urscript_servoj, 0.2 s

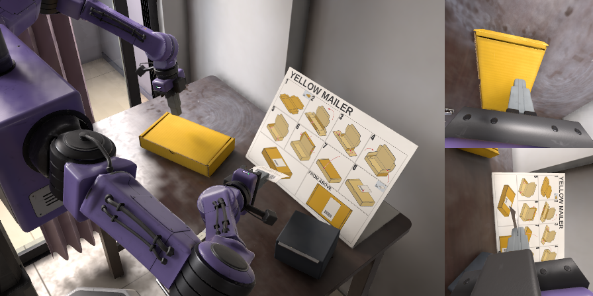R joints 74 89 63 133 -48 38 -168, 475 -270 162, 89 27 -37, 35 11 93, 0. L joints 95 38 62 95 -66 -66 -1, 521 138 106, 4 -16 -99, 95 30 -1, 0. Torso joints 776. Base. Camera -109 -792 957, 49 56 -67, 75 -66 0
servoj([1.2915, 1.5510, 1.1067, 2.3130, -0.8337, 0.6631, -2.9341]) # right
rq_move(254) # right
servoj([1.6653, 0.6687, 1.0853, 1.6582, -1.1444, -1.1547, -0.0252]) # left
rq_move(255) # left
set_torso([0.776])
set_base([0.000, 0.000, 0.0000])

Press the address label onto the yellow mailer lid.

servoj([1.4594, 1.3773, 0.9325, 2.3227, -0.7824, 0.8575, -3.0282]) # right
rq_move(255) # right
servoj([1.6438, 0.6639, 1.0915, 1.6469, -1.1701, -1.1360, -0.0244]) # left
set_base([0.000, 0.000, -0.0003])
